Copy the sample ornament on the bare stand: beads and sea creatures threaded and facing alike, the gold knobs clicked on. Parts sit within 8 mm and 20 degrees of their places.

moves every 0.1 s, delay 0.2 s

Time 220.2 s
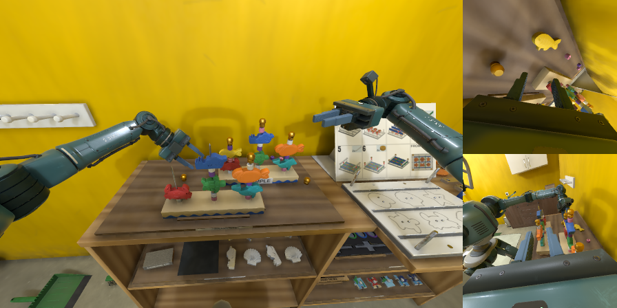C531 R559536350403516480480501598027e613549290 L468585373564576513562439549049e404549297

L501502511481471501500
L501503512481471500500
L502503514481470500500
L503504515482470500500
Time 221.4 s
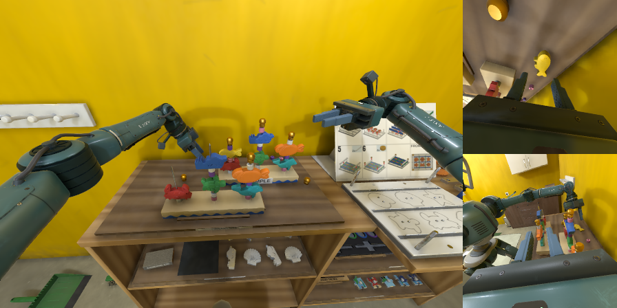C531 R559536350403516480480501598027e613549290 L469588388547587517472497596049e427542305

hold
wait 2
L500508500499501500500
L499516500497501499500
L499522500497500499500
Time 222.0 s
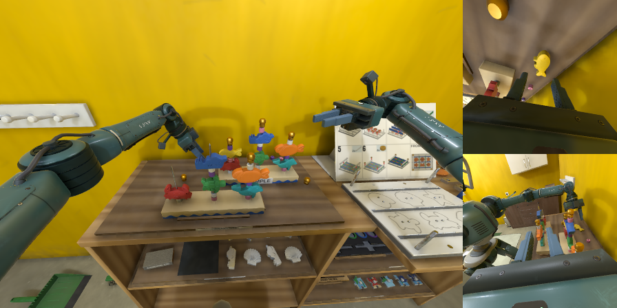C531 R559536350403516480480501598027e613549290 L469588388547587517471497596049e427542305

L499521501
L499518501
L500512501
L501507500
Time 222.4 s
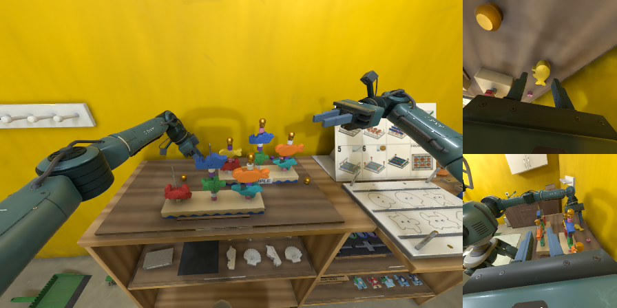C531 R559536350403516480480501598027e613549290 L469596388548587514472500596049e430546306

hold
L500501500
L500500500500500500497
L500500500
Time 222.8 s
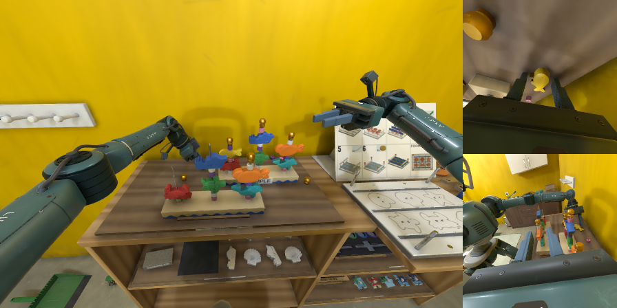C531 R559536350403516480480501598027e613549290 L469600388548587514472500596049e431548306

L500500500500500500497
L500500500500500500497
hold
L500500500500500500497
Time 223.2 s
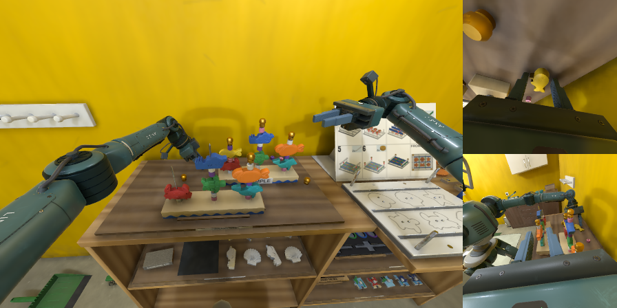C531 R559536350403516480480501598027e613549290 L469600388548587514472500596045e431548306

hold
L500500500500500500497
hold
L500500500500500500497
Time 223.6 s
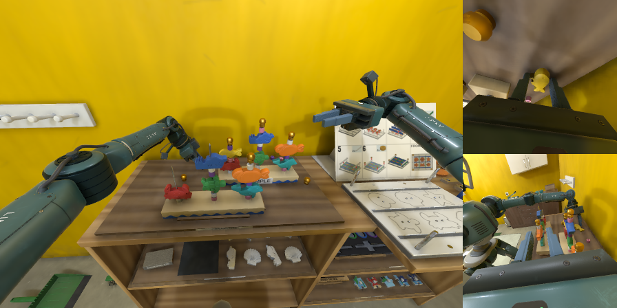C531 R559536350403516480480501598027e613549290 L469600388548587514472500596040e431548306

hold
L500500500500500500497
L500500500500500500497
L500500500500500500497
L500500500500500500497
L500500500500500500497
hold
L500499500500500500497
L500492499
L500484497
L499480487500502500500
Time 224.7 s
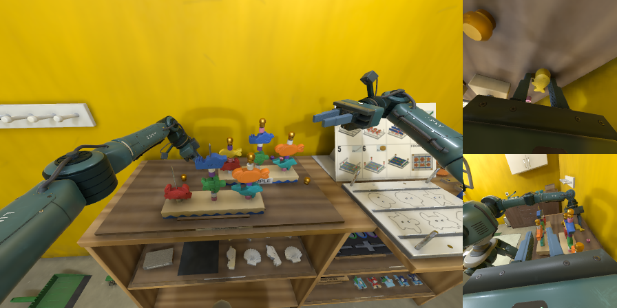C531 R559536350403516480480501598027e613549290 L469600388548587514472500596036e431548306

L497480475500505500500
L496482462500509500500
L496486453500512500500e452487481
L496495450500513500500
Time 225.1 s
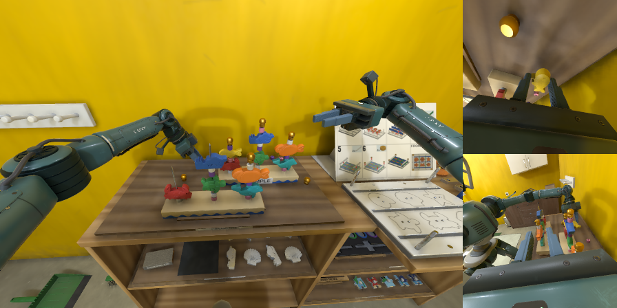C531 R559536350403516480480501598027e613549290 L469591381548587512476499597036e421544304

L496505451499512500500
L497513459499510500500
L498516469499507499500
L499518483
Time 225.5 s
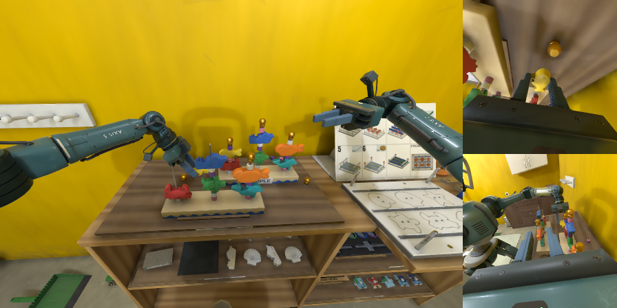C531 R559536350403516480480501598027e613549290 L467590361549587504493499600036e402541296

L499518494
L500516499
L500511500500500500513
L500505500
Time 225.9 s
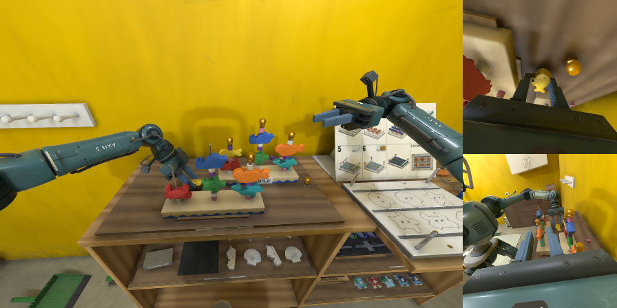C531 R559536350403516480480501598027e613549290 L467598355550586501497500600036e397544292

L500502500
hold
hold
hold
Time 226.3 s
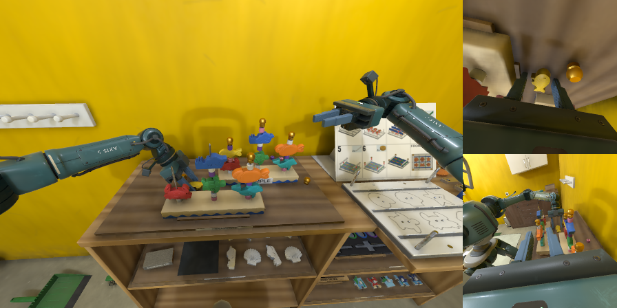C531 R559536350403516480480501598027e613549290 L467600355550586501497500600049e397545292

L500491500
L498482500500500501500
L491474500
L482472499
L473473499
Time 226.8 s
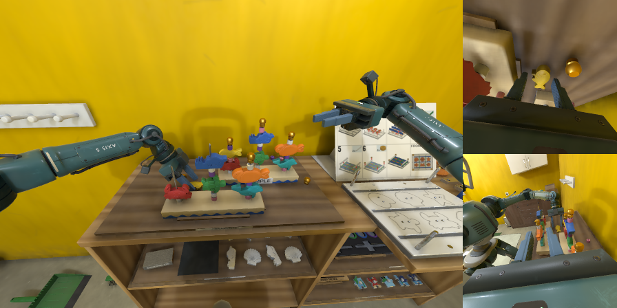C531 R559536350403516480480501598027e613549290 L466596355550587501497500600049e397544292

L470475499
L474481499
L482487499
L491494499
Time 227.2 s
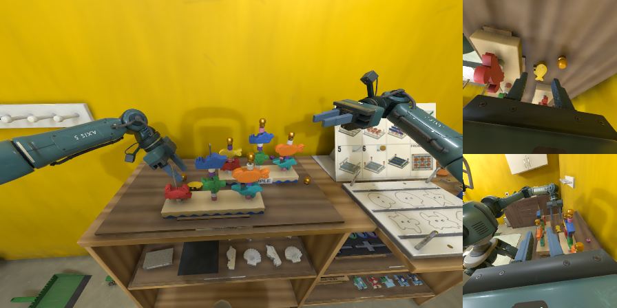C531 R559536350403516480480501598027e613549290 L457585355550587501497500600049e392539288

L496498500
hold
hold
B500500499
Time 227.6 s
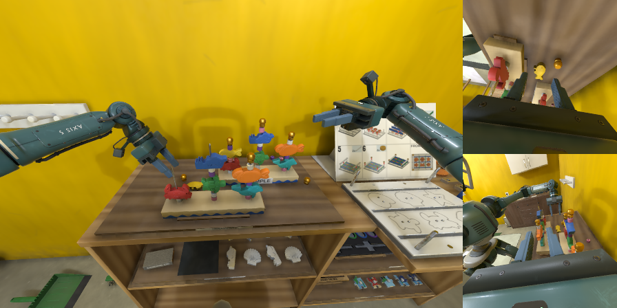C531 R559536350403516480480501598027e613549290 L452581354550587501497500600049e390538286

B503501489
B508503472
B513505455
B515506448
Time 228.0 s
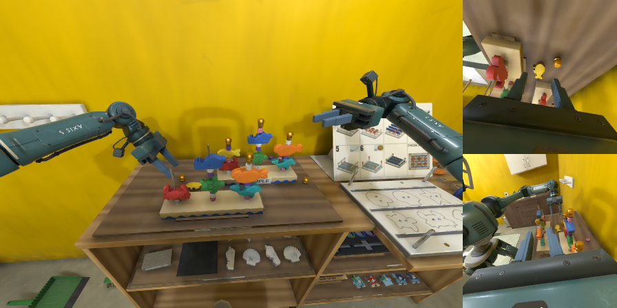C531 R559536350403516480480501598027e613549291 L452581355550587502497500600049e390538285

B513505452
B509504466
B504502485
hold
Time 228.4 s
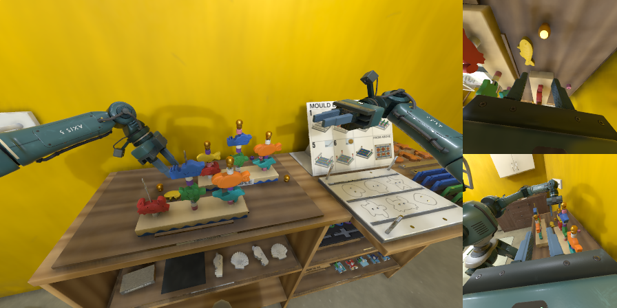C531 R559536350403516480480501598027e612549291 L452582354550587501497500600049e390538284

hold
hold
hold
hold
